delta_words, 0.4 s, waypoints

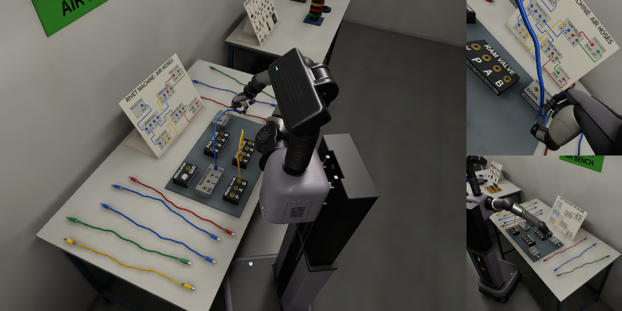R 70 1011 1140, 10 99 -12, -90 14 41, 3, tips 17 28 91, 15 48 92, 6 38 52, -8 35 47. Base. Camera 1118, 3 76 65, 100 -4 0

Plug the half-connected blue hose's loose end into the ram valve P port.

R left 57 up 10 near 54 tipnear 27 ccw 9 tipleft 8 close 3t501525479i506476479m500499501r500499501 B500500500
